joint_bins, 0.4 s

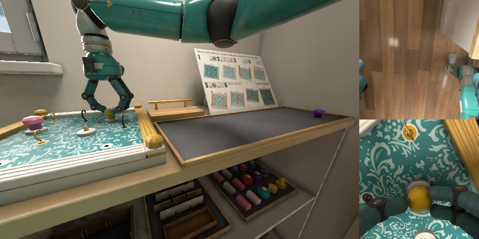R joints 113 32 -67 76 -94 97 8, 553 16 844, 0 -1 -100, -50 -87 1, 23, tips 0 -21 129, 12 19 132, -12 19 131. L joints 97 124 -53 131 -65 93 -52, 330 396 955, -2 8 -100, 2 -100 -8, 126, tips 0 75 145, 12 -74 147, -12 -74 147. Torso joints 357. Base. Head -23 17. Camera 178 -36 924, 88 -37 -29, -39 -92 0

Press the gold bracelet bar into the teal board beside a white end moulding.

128 128 128 128 128 128 128 76 128 124 128 128 134 127 128 133 127 128 128 128 128 128 128 128 255 128 128 128 128 128 128 128 128 128 128 128 128 128 128 128
